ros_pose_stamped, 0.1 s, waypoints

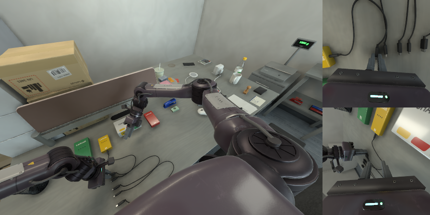R 475 -43 107, -32 65 -69, 45 -54 -71, 29. L 371 120 21, -1 -15 -99, -97 25 -3, 8. Base. Camera 124 -43 666, 57 -37 -74, -54 -84 0
right_pose: {position: {x: 0.4747, y: -0.0430, z: 0.1070}, orientation: {x: -0.875, y: -0.284, z: 0.056, w: 0.387}}
right_gripper: {position: 0.0293}
left_pose: {position: {x: 0.3710, y: 0.1205, z: 0.0209}, orientation: {x: 0.610, y: -0.788, z: 0.058, w: 0.049}}
left_gripper: {position: 0.0078}
base: {forward: 0.0000, left: 0.0000, turn_left: 0.000}

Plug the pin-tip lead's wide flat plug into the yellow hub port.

right_pose: {position: {x: 0.4742, y: -0.0428, z: 0.1073}, orientation: {x: -0.877, y: -0.284, z: 0.054, w: 0.385}}
right_gripper: {position: 0.0300}
left_pose: {position: {x: 0.3787, y: 0.1137, z: 0.0461}, orientation: {x: 0.558, y: -0.820, z: 0.124, w: 0.027}}
left_gripper: {position: 0.0000}
base: {forward: 0.0006, left: -0.0006, turn_left: 0.000}
